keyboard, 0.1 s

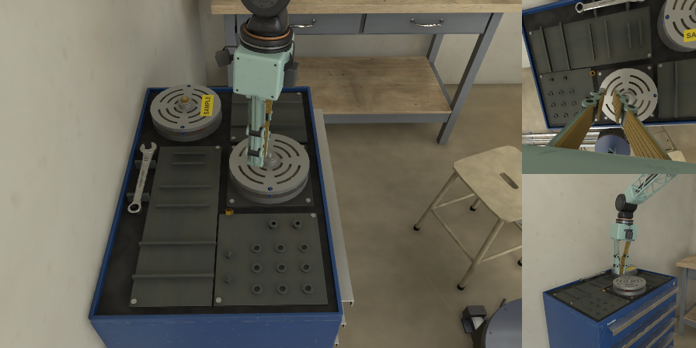R -6 642 641, -6 99 -10, 24 12 96, 22. Camera 763, 0 74 67, 100 0 0

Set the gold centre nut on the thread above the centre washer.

> a3 s5 q8 j2
